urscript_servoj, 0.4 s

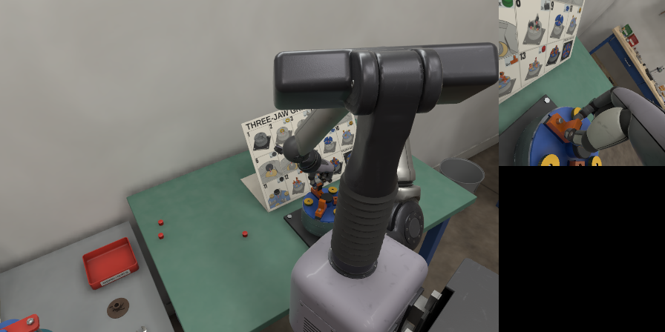R joints 153 27 -7 125 -79 -59 150, 355 -349 994, -1 1 -100, -25 -97 -1, 7, tips 13 25 104, 13 50 105, 5 38 53, -9 36 47. Torso joints 834. Base. Camera -88 305 1721, 58 -50 -64, -69 -72 -5
servoj([2.6746, 0.4798, -0.1262, 2.1865, -1.3818, -1.0218, 2.6258])
rq_move(234)
set_thumb([0.013, 0.025, 0.104])
set_index([0.013, 0.050, 0.105])
set_middle([0.005, 0.038, 0.053])
set_ring([-0.009, 0.036, 0.047])
set_torso([0.834])
set_base([0.000, 0.000, 0.0000])

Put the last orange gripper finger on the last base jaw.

servoj([2.6736, 0.4818, -0.1253, 2.1868, -1.3836, -1.0228, 2.6282])
rq_move(225)
set_thumb([0.012, 0.022, 0.104])
set_index([0.013, 0.053, 0.105])
set_ring([-0.009, 0.035, 0.047])
set_base([0.000, 0.000, 0.0001])
